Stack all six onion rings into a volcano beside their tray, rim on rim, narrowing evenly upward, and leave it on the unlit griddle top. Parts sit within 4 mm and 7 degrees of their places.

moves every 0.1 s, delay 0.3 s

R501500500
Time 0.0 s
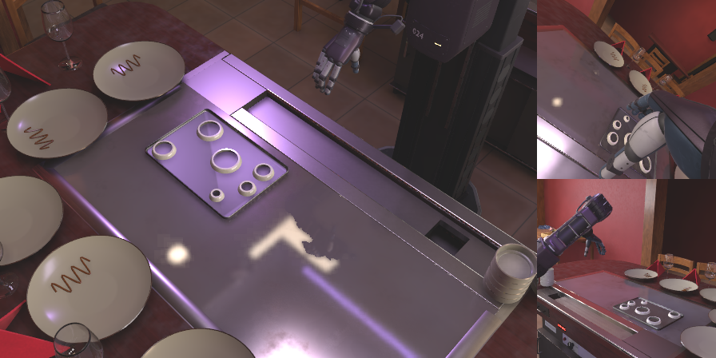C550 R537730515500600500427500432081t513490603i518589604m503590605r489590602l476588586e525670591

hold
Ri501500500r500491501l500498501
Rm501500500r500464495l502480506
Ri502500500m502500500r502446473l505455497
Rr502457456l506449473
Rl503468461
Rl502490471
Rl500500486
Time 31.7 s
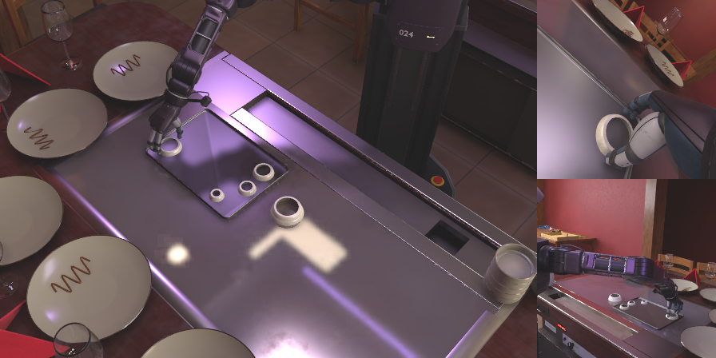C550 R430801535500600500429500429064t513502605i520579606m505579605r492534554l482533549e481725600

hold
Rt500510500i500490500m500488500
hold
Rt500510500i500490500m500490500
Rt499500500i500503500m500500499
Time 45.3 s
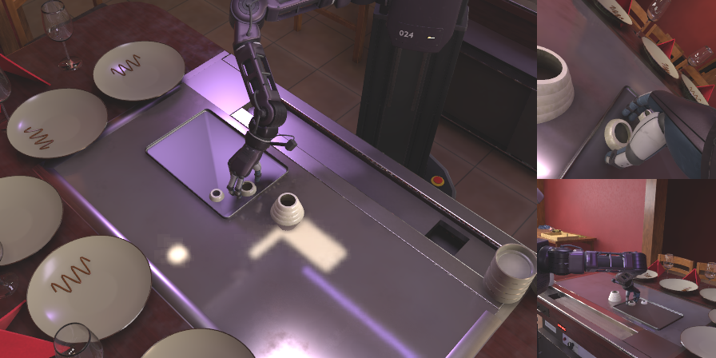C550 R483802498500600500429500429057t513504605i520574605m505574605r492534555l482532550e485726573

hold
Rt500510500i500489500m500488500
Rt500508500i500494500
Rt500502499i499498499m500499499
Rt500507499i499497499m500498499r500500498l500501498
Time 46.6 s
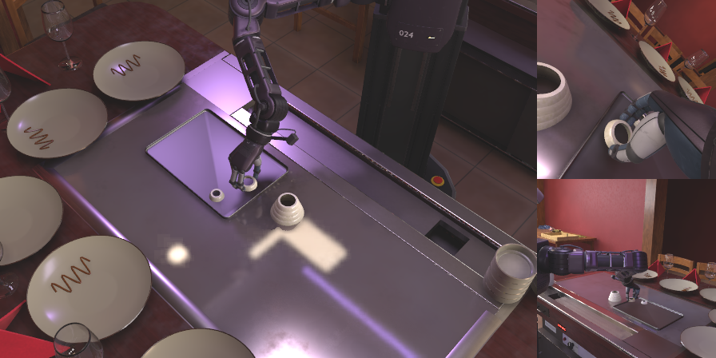C550 R484795497500600500429500429037t513513605i520562606m505562605r492534552l483533547e485724574

R545494470e518499462
R541501473e519501465
R531504480
R521506486
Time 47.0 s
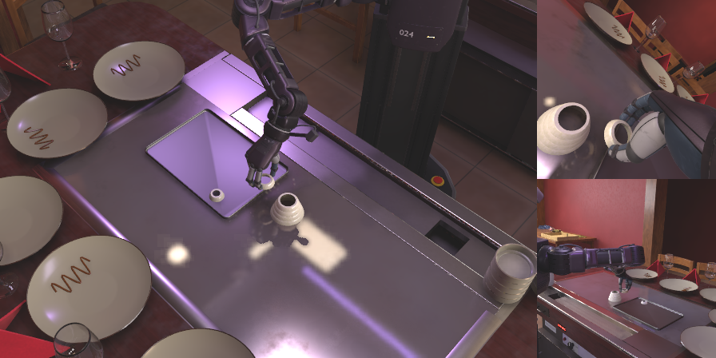C550 R496786488500600500429500429036t513513605i520562605m505562605r492533550l482533545e487719567

R513506492
hold
hold
hold
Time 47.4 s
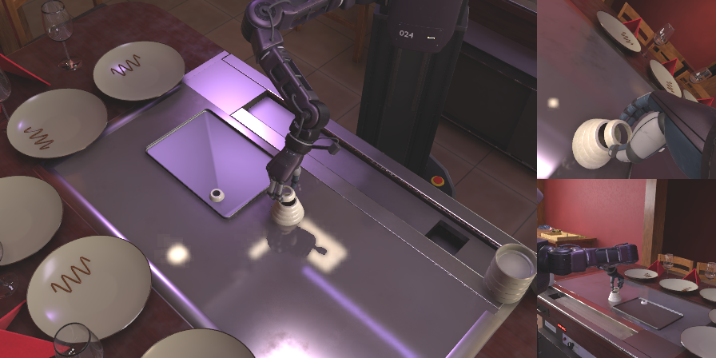C550 R507788481500600500429500429036t513513605i520562605m505562605r492533550l482533545e494720555

R501503500
R501506499
R501507499
R501505500
R501503501
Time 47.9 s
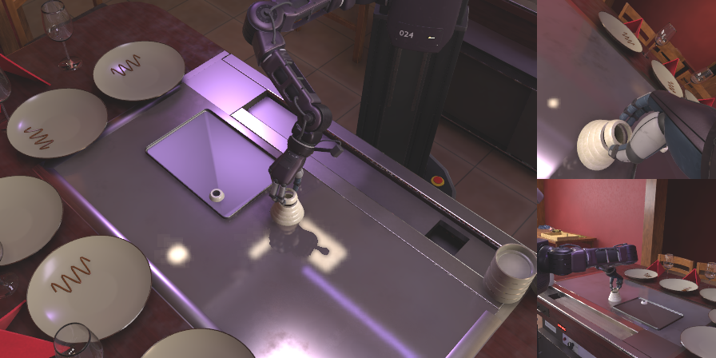C550 R508789480500600500429500429036t513513605i520562605m505562605r492533550l482533545e495721554

hold
hold
R501499501t500506499i500497499m500497499r500501499l500501500
Rt500502500i500499500m500499500r500501500
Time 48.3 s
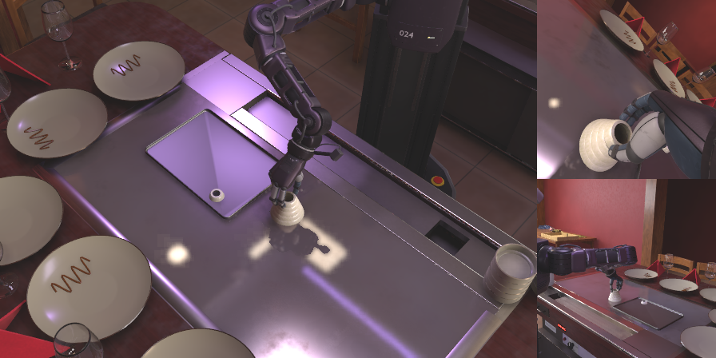C550 R508791480500600500429500429037t513513605i520562605m505562605r492533550l482533545e495722553

R501498500t500499500i500501500m500501500r500499500l500499500
R501497500t500497500i500503500m500503500r500499500l500499500
R501492500t500495500i500505500m500505500
R500488501500499500500i500507500m500506500r500500502l500500502
R494484503500495500500t500499500i499505500r500501504l501500503
R486484505500490500500t500501500
